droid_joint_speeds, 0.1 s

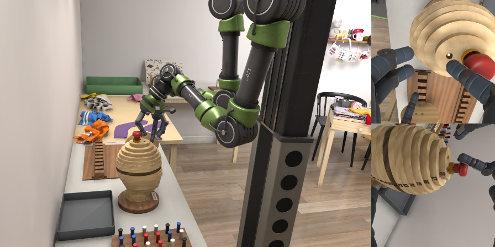R joints 39 -14 111 28 -108 -108, 353 -226 281, 24 90 -36, 9 34 93, 126, tips 0 -75 146, 12 74 147, -12 74 147. L joints -58 4 109 -36 -93 -124, 361 -102 301, 1 0 -100, 99 12 1, 36, tips 0 24 144, 12 -30 146, -12 -30 146. Torso joints 835. Base. Camera 414 1035 740, -15 -93 -33, -99 14 7

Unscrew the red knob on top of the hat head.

[-0.02, -0.02, 0.03, 0.00, 0.01, 0.02, 0.00, 0.000, 0.000, 0.000, 0.000, 0.000, 0.000, 0.000, 0.000, 0.000, 0.20, 0.12, -0.14, 0.07, 0.14, -0.19, 0.67, 0.000, 0.000, 0.000, 0.000, 0.000, 0.000, 0.000, 0.000, 0.000, 0.000, -0.003, -0.001, -0.01]
